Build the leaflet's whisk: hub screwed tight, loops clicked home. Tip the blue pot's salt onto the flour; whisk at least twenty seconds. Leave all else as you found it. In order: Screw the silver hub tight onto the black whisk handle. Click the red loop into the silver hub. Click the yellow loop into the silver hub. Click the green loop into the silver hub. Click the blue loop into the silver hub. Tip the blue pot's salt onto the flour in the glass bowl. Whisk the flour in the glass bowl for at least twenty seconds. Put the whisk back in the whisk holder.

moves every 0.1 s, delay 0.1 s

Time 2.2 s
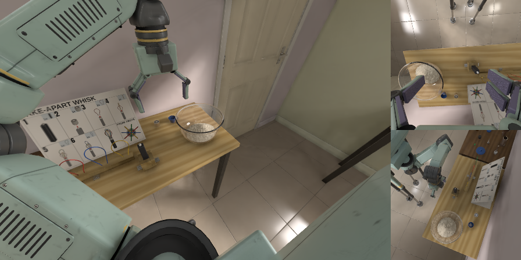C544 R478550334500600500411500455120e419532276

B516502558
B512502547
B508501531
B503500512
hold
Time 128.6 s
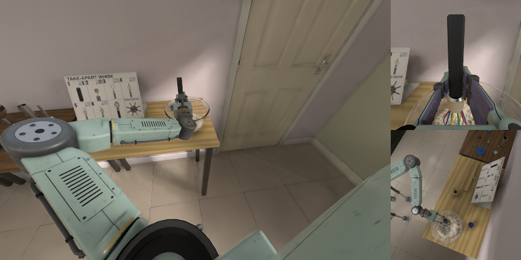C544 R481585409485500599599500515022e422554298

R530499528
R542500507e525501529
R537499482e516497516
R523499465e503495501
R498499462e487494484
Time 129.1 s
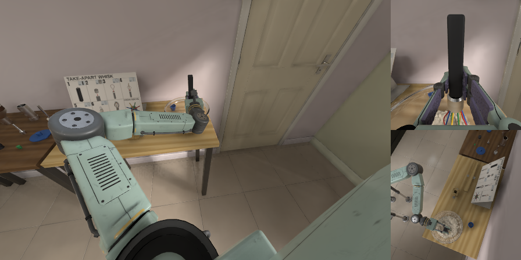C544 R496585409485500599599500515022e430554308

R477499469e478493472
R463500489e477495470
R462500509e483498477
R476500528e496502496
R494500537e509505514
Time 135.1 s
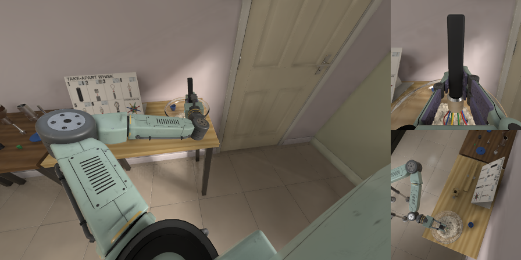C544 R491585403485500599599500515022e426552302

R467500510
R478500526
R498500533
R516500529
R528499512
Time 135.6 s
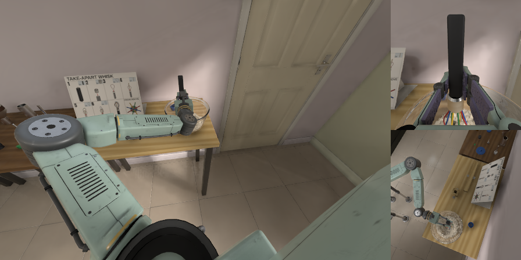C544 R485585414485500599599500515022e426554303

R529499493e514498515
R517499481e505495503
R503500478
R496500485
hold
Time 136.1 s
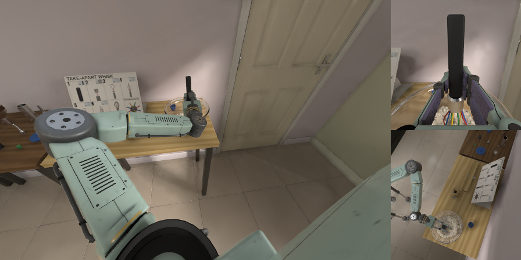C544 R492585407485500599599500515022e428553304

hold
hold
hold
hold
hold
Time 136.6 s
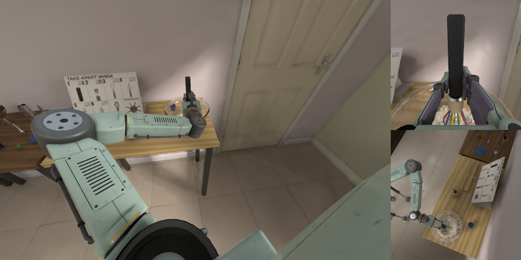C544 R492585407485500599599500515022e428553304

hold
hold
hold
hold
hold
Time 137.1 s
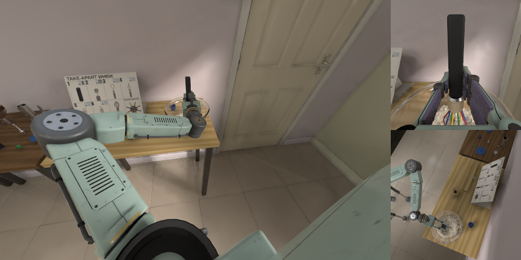C544 R492585407485500599599500515022e428553304

hold
hold
hold
hold
hold
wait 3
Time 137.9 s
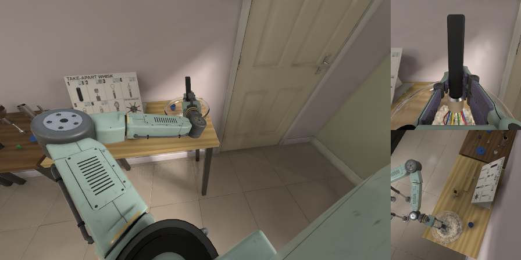C544 R492585407485500599599500515022e428553304

hold
hold
hold
hold
hold
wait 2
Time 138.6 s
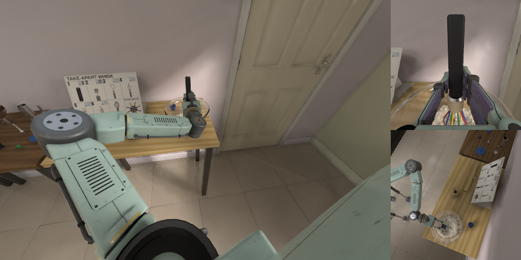C544 R492585407485500599599500515022e428553304

hold
hold
hold
R500498500
R498489500
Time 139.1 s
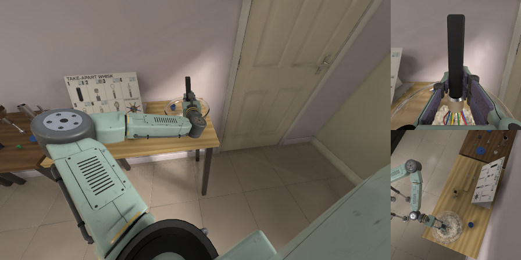C544 R492585407485500599599500515022e428552304

R496478501e494498492
R492467502500500499500e490500488
R486463502501500496500
R475469497502500489500
R464481491504500481500
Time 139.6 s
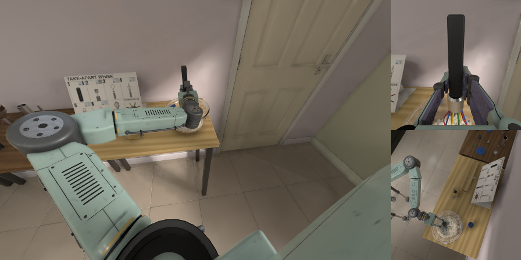C544 R485570407484501599598492516022e422551296

R453492486505500474500
R445498483506500469500
R443501482506500466500
R445503483506500465500
R445508483506500463500
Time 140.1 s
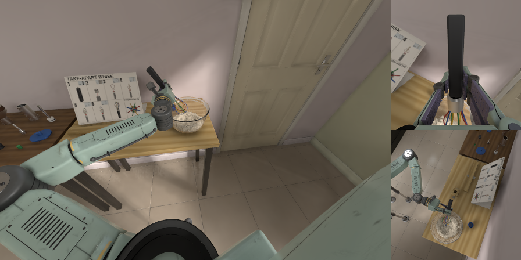C544 R458568399485500599578439512022e406573272

R445514482507500461500e492562453
R448520483507500459500
R449523484507500456500
R457522487507500455500
R464520489507499453500
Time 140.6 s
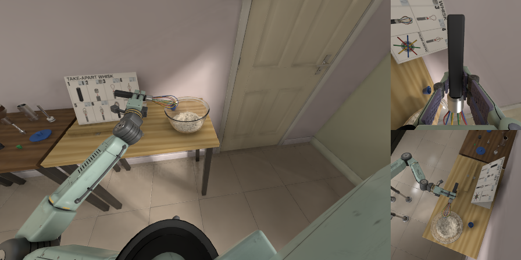C544 R430578390485500599511401501022e407607250

R472517491507499453500
R479513493507500454500
R484510495507500454500
R486509496507499453500
R488508497507499454500e525534508
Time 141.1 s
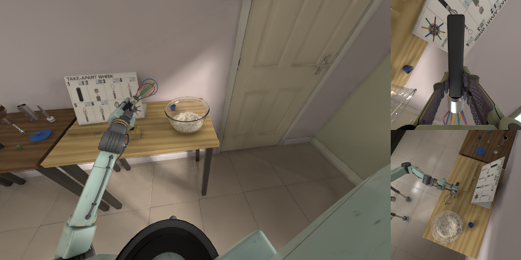C544 R419586386484500599431429489022e420631248

R488508497507500456500e524529508
R490507497507500462500e521524507
R491507497506500466500
R494506497504500475500
R495508498503500481500
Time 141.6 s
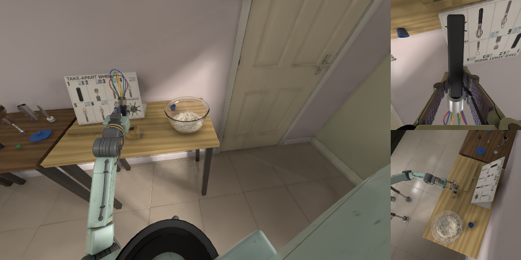C544 R413589385485500599402489485022e430643252

R497511499501500489500
R499513500500500496500
R500508500500500499500
R500503500
hold
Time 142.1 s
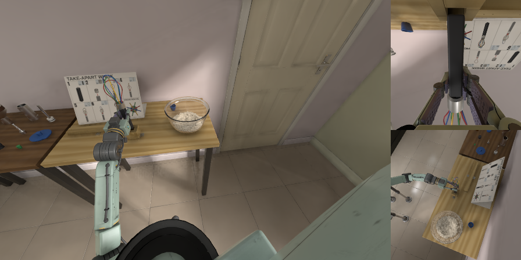C544 R413594384485500599401500485022e434647252

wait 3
R500500500
R500502500
R500504500
R500505500
R500504499
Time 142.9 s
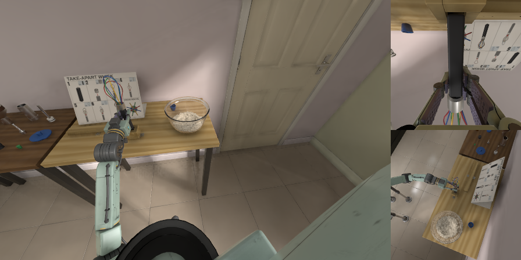C544 R413596385485500599401500485022e435648251

R500504499
R500503500
hold
hold
hold
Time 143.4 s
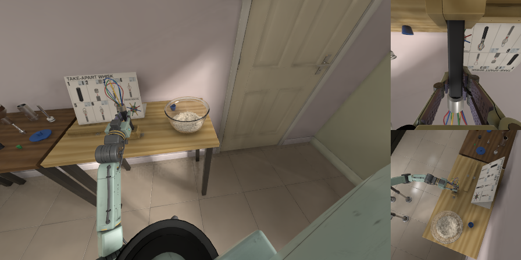C544 R413597384485500599401500485022e436648251

R500507500
R500514500
R500519500
R500519500
R500516500
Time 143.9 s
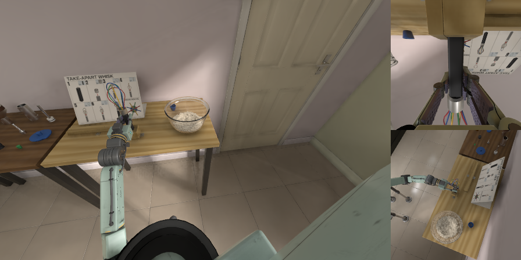C544 R413604384484500599401500484022e440652249

R500512500
R500506500
R500502500500500500520
hold
hold
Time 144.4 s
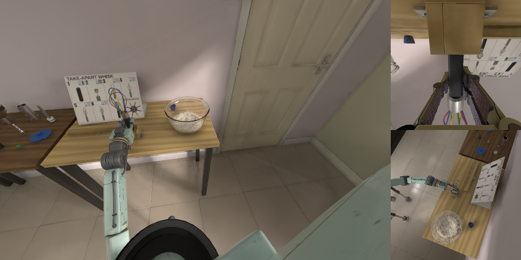C544 R413607384485500599401500485029e442653248

hold
hold
hold
hold
hold
R502499489
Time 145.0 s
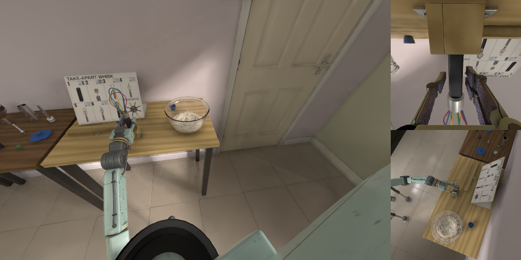C544 R413607384485500599401500485042e442653248

R504497477e508505483
R505495464e514508475
R507494457e520510472
R507494456e522510473
R506494462e520508477
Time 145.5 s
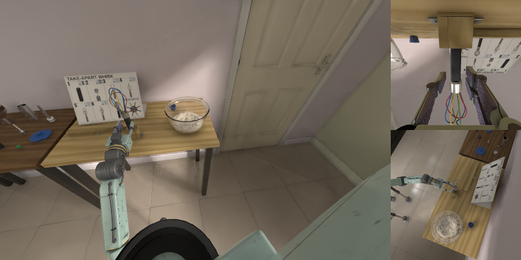C544 R415605369484500599401500484042e450658237

R504496471e515505483
R503498481e509502488
R502499490
hold
hold
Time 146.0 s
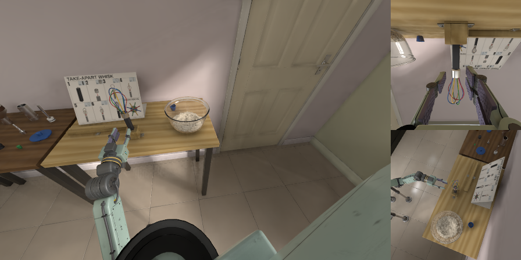C544 R417604357484500599401500484042e455659231

hold
hold
hold
hold
hold
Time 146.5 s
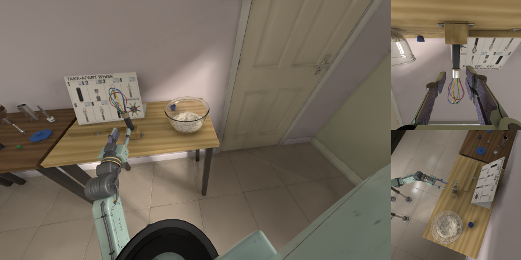C544 R417604357485500599401500485042e455659231

hold
hold
hold
hold
hold
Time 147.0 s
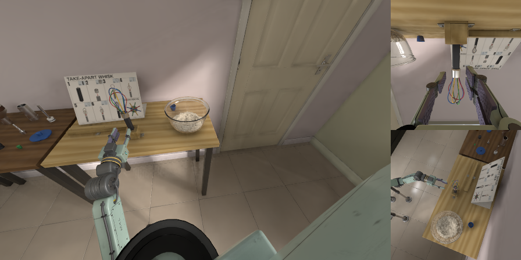C544 R417604357485500599401500485042e455659231

hold
hold
hold
hold
hold
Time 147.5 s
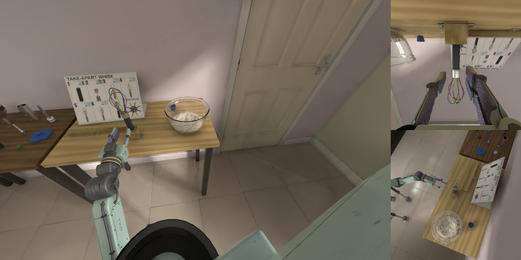C544 R417604357485500599401500485042e455659231

done
